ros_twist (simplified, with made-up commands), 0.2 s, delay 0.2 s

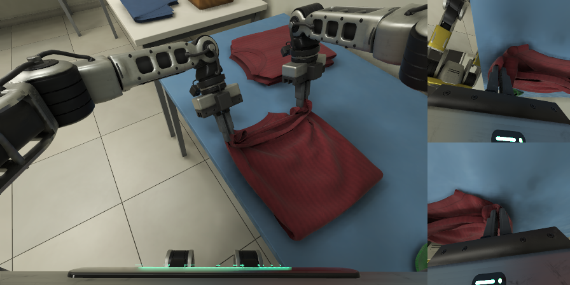R 532 -261 853, -35 -21 -91, 51 -86 0, 6. L 408 -40 851, -55 -32 -77, 50 -86 0, 5. Base. Head 0 56. Camera 111 0 1262, 56 0 -83, 0 -100 0

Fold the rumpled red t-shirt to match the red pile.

right_twist: {linear: {x: -0.014, y: 0.032, z: -0.017}, angular: {x: 0.00, y: 0.00, z: -0.02}}
right_gripper: {position: 0.007}
left_twist: {linear: {x: 0.012, y: -0.014, z: -0.024}, angular: {x: 0.04, y: -0.03, z: 0.00}}
left_gripper: {position: 0.006}
cmd_vel: {linear: {x: 0.000, y: 0.000}, angular: {z: 0.00}}
head: {pan: 0.00, tilt: 0.00}
